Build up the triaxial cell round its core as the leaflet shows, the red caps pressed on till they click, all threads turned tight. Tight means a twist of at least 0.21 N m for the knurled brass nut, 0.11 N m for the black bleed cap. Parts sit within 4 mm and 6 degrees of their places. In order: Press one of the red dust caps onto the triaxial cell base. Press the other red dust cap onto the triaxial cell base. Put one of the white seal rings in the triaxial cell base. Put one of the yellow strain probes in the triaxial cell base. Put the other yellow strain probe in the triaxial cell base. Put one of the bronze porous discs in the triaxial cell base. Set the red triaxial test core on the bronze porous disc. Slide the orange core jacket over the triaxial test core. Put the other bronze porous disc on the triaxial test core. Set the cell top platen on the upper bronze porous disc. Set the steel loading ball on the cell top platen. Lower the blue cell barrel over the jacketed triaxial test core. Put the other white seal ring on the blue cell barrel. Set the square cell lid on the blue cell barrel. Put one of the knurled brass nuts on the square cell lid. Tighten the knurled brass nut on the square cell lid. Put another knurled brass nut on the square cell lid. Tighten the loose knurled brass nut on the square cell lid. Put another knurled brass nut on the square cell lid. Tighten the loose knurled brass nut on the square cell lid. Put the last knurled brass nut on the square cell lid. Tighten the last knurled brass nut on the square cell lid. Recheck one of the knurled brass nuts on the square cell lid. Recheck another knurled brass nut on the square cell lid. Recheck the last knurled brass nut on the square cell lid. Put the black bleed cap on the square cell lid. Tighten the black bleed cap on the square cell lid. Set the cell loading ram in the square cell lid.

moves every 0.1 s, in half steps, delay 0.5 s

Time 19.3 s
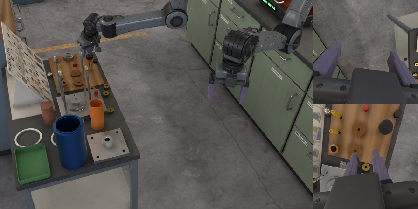C542 R421753626472593525573503568032e524691606 L565703486500600500401500512094e625679545

R477480534
R488488518
hold
hold
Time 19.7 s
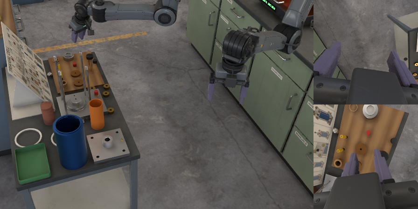C542 R410743642471593524566501575032e513689610 L565703486500600500401500512094e625679545

hold
R500504500 L500504500
R500514500e502516504 L500514500e500516500
R500526500e502530504 L500528500e500530500
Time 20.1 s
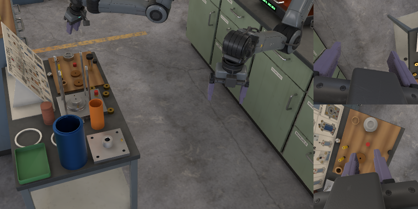C542 R406739648471593524564500577032e509687611 L565703486500600500401500512094e625679545

R501538502e500538500 L501536502e500538500
R500546500e499538498 L500544500e501540502
R499548498e499540498 L500548500e502542504
R500546500e500540500 L500546500e501542502
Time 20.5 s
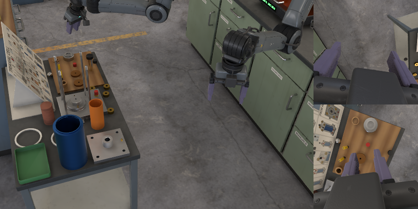C542 R406740648471593524564500577032e509689611 L565704485500600500401500512094e625680545

R500542500e500540500 L500542500e500542500
R500540500e500540500 L500540500e500540500
R500538500e500540500 L500538500e500540500
R500538500e500540500 L500538500e502540499
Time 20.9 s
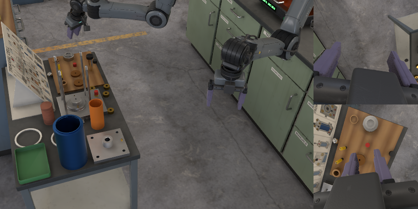C542 R406749648471593524564500577032e509697611 L565713486500600500401500512094e625689546

R500540500e500540500 L500540500e502540499
R500540500e500540500 L500540500e500540500
R500540500e500540500 L500540500e500540500
R500538500e500540500 L500538500e500540500
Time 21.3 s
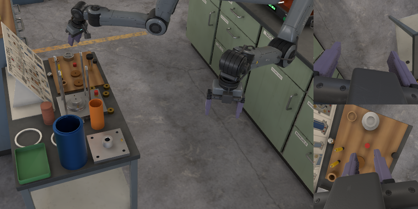C542 R406757648471593524564500577032e509704611 L565722486500600500401500512094e625696546

R500540500e500540500 L500540500e500540500
R500540500e500540500 L500540500e500540500
R500540500e500540500 L500540500e500540500
R500538500e500540500 L500538500e500540500
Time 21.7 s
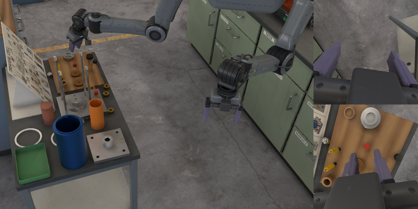C542 R406768648471593524564500577032e509715611 L565732486500600500401500512094e625707546

R500534500e500540500 L500534500e499540498
R500524500e501538502 L500524500e498536496
R500512500e501522502 L500512500e499520498
hold
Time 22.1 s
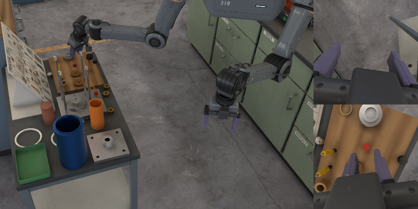C542 R406775648471593524564500577032e509722611 L565739486500600500401500512094e625714546

R500500500
hold
hold
R500504500
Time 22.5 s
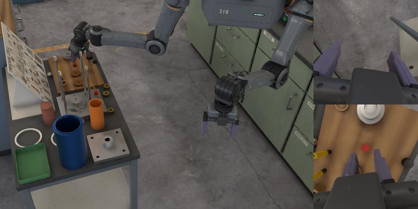C542 R406783648471593524564500577032e509731611 L565747486500600500401500512094e625723545

R495518504
R490532507
R491536508
R491532508500498500477
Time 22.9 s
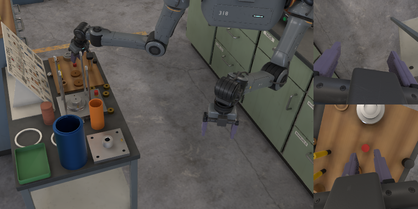C542 R406783648471593524564500577032e509731611 L565747486500600500401500512094e625723545

R492528506
R493524505
R497514503
hold
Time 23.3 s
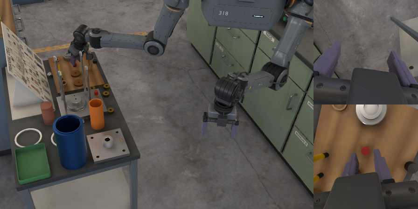C542 R404789649471593524564500577032e507731611 L565747486500600500401500512094e625723545

hold
hold
hold
hold
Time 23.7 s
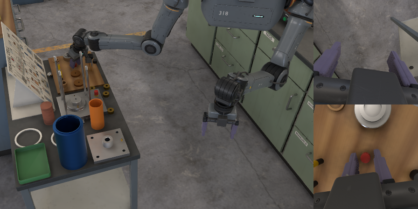C542 R403793650471593524563500577032e505730611 L565747486500600500401500512094e625723545

hold
hold
hold
R499476498
R502448495
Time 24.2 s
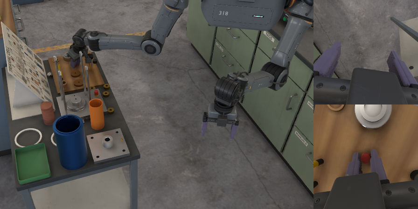C542 R403793650471593524563500577018e505730611 L565747486500600500401500512094e625723545

R511424480501492497500
R521418463503482497500
R534432442506476498500
R546450424508470499500
R552468413506470499500
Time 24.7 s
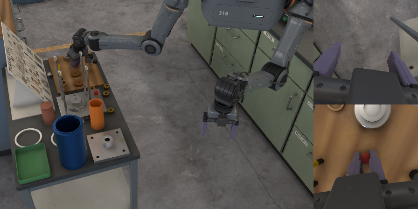C542 R403791650471593524563500577018e505730611 L565747486500600500401500512094e625723545

R555482409504474500500
R556490407501482502500
R558496408497488503500
R559506409494494501500
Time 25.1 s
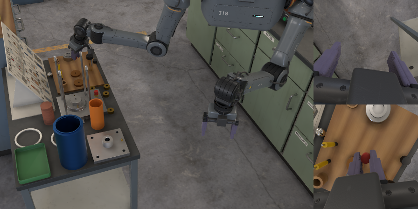C542 R407775642469592523554497584018e513732612 L565747486500600500401500512094e625723545

R559514409493498499500
R556518408493498499500
R554522407493498499500
R546528404495498498500
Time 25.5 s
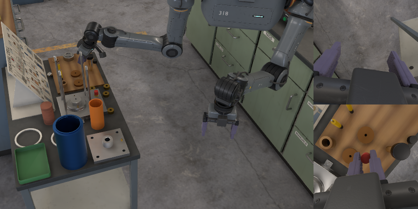C542 R421769620464591519536495593018e532733613 L565747486500600500401500512094e625723545

R539530403497498497500
R530530409
R523528416
R516522436
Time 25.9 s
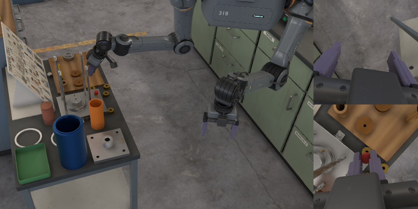C542 R434772600463592514534499594018e539731622 L565747486500600500401500512094e625723545

R512514458
R508508477
hold
hold
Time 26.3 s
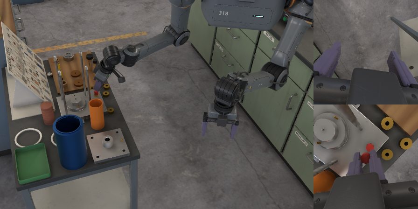C542 R443778580464593513533500594018e528727632 L565747486500600500401500512094e625723545

hold
R497508499502500499500
R496518500
R496522500
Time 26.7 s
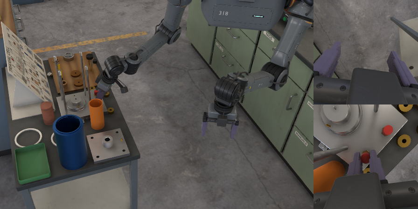C542 R445781572464593512533500594018e523727632 L565747486500600500401500512094e625723545

R500520500
R500518500
R500518500
R498520501
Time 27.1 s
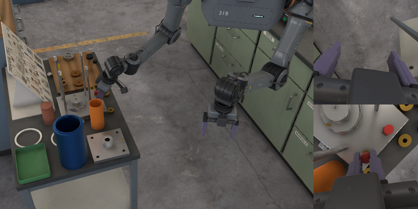C542 R445782572465593513533500594018e523727631 L565747486500600500401500512094e625723545

R498516501
hold
hold
R496504502
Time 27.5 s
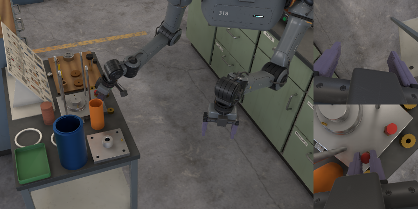C542 R445786572465593513533499594018e524728629 L565747486500600500401500512094e625723545

R496496502
R496494502
hold
hold
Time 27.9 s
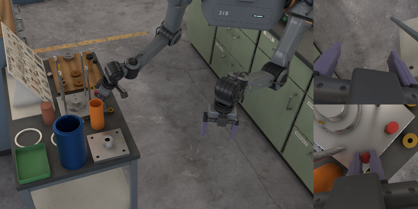C542 R445788572465593513533500594018e524728629 L565747486500600500401500512094e625723545

R498500501
hold
hold
hold
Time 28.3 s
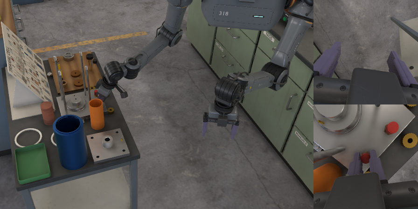C542 R445788572465593513533500594018e525729629 L565747486500600500401500512094e625723545

R500500500
hold
hold
hold
R500500500500500500510
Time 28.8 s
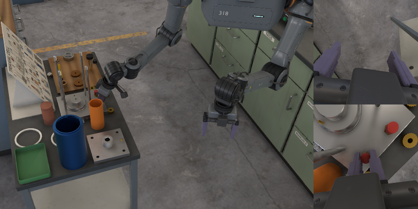C542 R445788572465593513533500594018e525728629 L565747486500600500401500512094e625723545

R500500500500500500509
hold
hold
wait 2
R500494500
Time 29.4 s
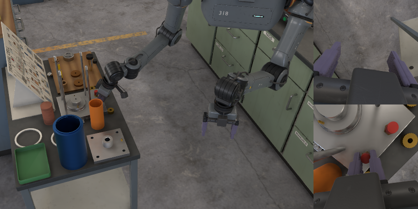C542 R445788572465593513533500594018e525728629 L565747486500600500401500512094e625723545

R506468498497504499500
R512440493496512500509
R514418481489526500500
R510406467483538501522
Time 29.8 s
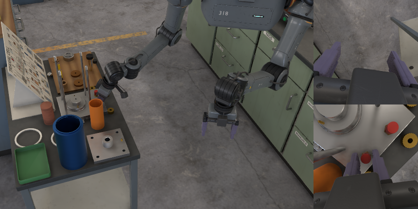C542 R445788572465593513533500594027e525728629 L565747486500600500401500512094e625723545

R498408449479548496500
R481418434477554492529
R464434422475558491500
R453456416476562489503
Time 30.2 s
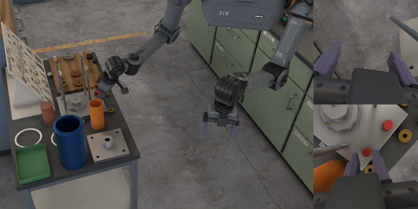C542 R447779570466593512540502592027e522727632 L565747486500600500401500512094e625723545

R443482418479562487500
R435504419481562486500
R433524424482562484500
R433538429487562484500
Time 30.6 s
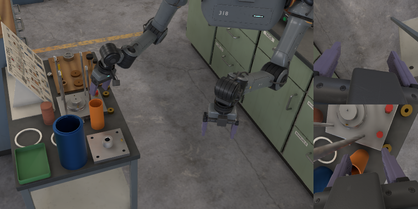C542 R444758556474596507575515565061e504726623 L565747486500600500401500512094e625723545

R433554440491558484500
R434568452494554487500
R444576465498546490500 L500500500
R455572476500536496500
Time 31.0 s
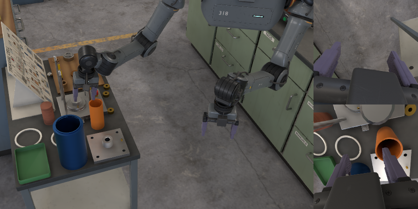C542 R430758538488599502597511520064e493727597 L565747486500600500401500512094e625723545

R468558486500522500500
R479540492501510502500
R488520498501504502500
R496506500
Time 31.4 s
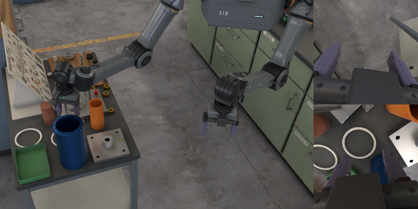C542 R417770527499600500598501482064e490723577 L565747486500600500401500512094e625723545

hold
hold
R501518502
R501536502499500503500
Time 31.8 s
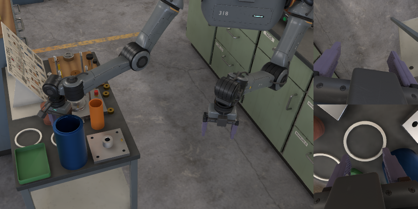C542 R411781524502600500594499467064e486715562 L565747486500600500401500512094e625723545

R502548499
R503552501
R500544500501498502500
R500534500501498502515
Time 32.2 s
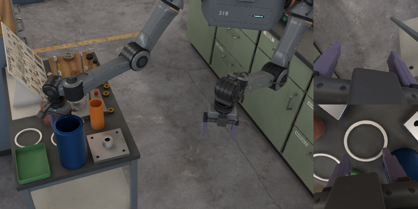C542 R411782524501600500594499467064e487715561 L565747486500600500401500512094e625723545

R500528500
R498522501
R498512501
R500504500
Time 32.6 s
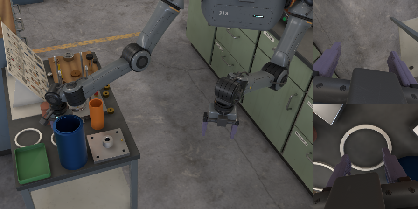C542 R411792524500600500594500467064e487714559 L565747486500600500401500512094e625723545

hold
hold
hold
hold
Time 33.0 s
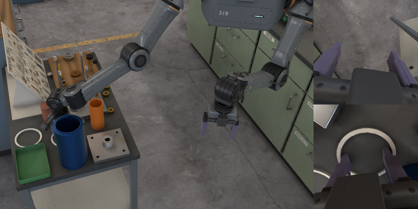C542 R411798524500600500595501467072e486713558 L565747486500600500401500512094e625723545

R502498499 L500498500
R502490499e503492503 L500488500e500488500
R500476500e502478504 L500476500e500474500
R497462499e501464502 L499464498e500464500
R497454499e503462501 L500456500e500460500
R500450500e503462501 L500448500e499458498
R502456499e502462499 L500454500e499458498
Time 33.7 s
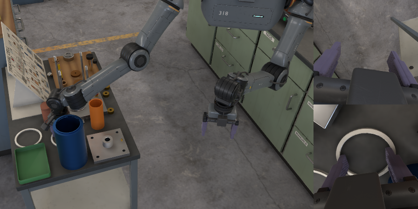C542 R411797524500600500595501467075e486712558 L565746486500600500401500512094e625722545

R500460500e502460499 L500460500e500460500
R498460501e500460500 L500462500e500460500
R498458501e500460500 L500460500e500460500
R500458500e502460499 L500460500e500460500
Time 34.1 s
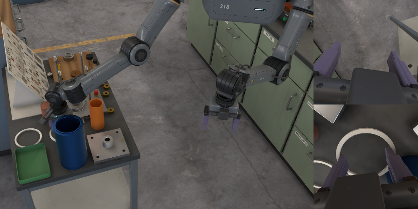C542 R411787524499600500595501467075e487704559 L565736486500600500401500512094e625713545

R502460499e502460499 L500460500e500460500
R500462500e500460500 L500460500e500460500
R500462500e500460500 L500462500e500460500
R500462500e500460500 L500464500e501460502
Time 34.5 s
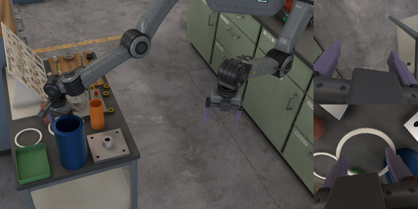C542 R411779524499600500595501467075e487698559 L565728486500600500401500512094e625706545

R500460500e500460500 L500462500e501460502
R500460500e500460500 L500460500e500460500
R498462501e500460500 L500460500e500460500
R500468500e499458498 L500466500e501462502
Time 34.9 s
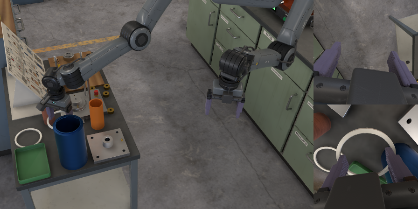C542 R411769524499600500595501467075e487687559 L565718486500600500401500512094e625695545

R500478500e497462497 L500478500e502468504
R500490500e499480498 Le502484504
hold
hold
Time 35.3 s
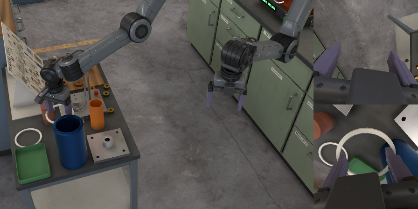C542 R411760524499600500595501467075e487678559 L565709485500600500401500512094e625686545

hold
hold
hold
R478488505498498501500
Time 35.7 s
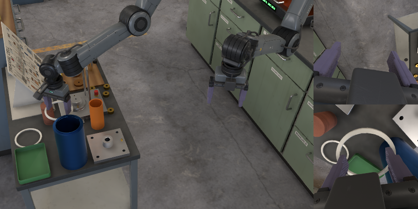C542 R411758524499600500595501467075e486673559 L565707486500600500401500512094e625682545

R452476510499494503500
R424464515496486511500
R408458520492476521500
R405456523490466533500
R406452525491460541500
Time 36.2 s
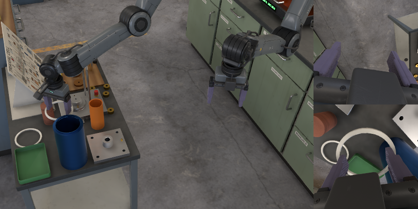C542 R410757525499600500595501468075e485672559 L565707485500600500401500512094e625682545

R423446538497458545500
R443440555502458545500
R480442570508458540500e561562561
R513444577516458532500e569562570
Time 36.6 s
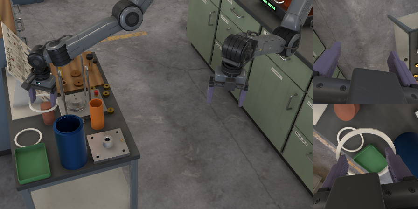C542 R391748528485599493598514485075e479669562 L565707485500600500401500512094e625682545

R538450579524458520500
R554454579525460509500
R561458576526464500500
R566468574525466493500
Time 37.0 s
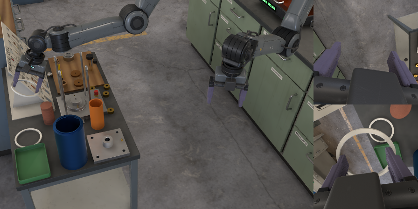C542 R378735539458589485588544516075e488680572 L565707485500600500401500512094e625682545

R580486564522470486500
R592506552521474482500
R594532536517478478500
R587556526513482475500
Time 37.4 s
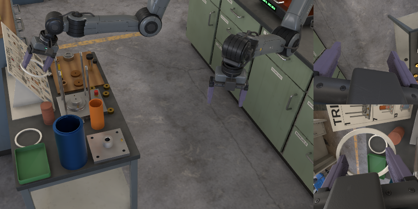C542 R389724557454588487574546550075e501689586 L565707485500600500401500512094e625682545

R560578513509486475500
R535596507509490475500
R516602502507492475500
R508604503506494478500
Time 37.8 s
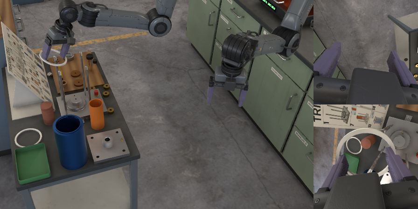C542 R407725569466594493565529570075e512693592 L565707486500600500401500512094e625682545

R505604502505496481500
R504602500504498483500
R502594499502502488500
R502584499501504493500
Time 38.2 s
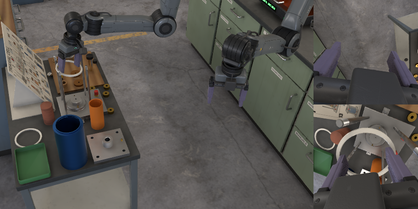C542 R416745571485599497562512577075e512693592 L565707485500600500401500512094e625682545

R503564501
R500542500
R500520500
hold
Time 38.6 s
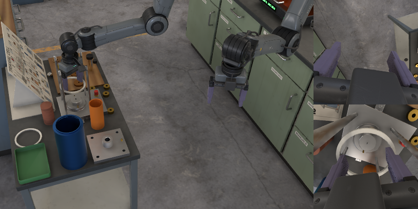C542 R417765571497600500562502579075e506691592 L565707485500600500401500512094e625682545

hold
R502516499
R504530498
R504536498499500498500
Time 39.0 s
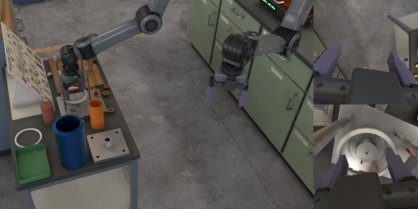C542 R417778571499600500563500578075e499689590 L565707485500600500401500512094e625682545

R502534499
R500526500
R502520499
R502510499
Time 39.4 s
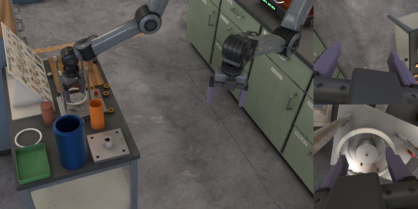C542 R417781571499600500563500578075e498688590 L565707485500600500401500512094e625682545

hold
hold
hold
R500500500500500500490
